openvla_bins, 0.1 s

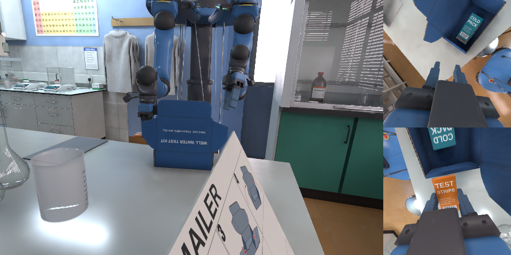R -174 21 896, -3 96 26, -9 26 -96, 49. L 150 -86 879, -21 96 -16, -34 8 94, 36. Base. Camera 1167, 3 -96 -26

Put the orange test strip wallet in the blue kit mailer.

149 130 125 128 126 129 112 128 128 128 128 128 128 98 128 128 128
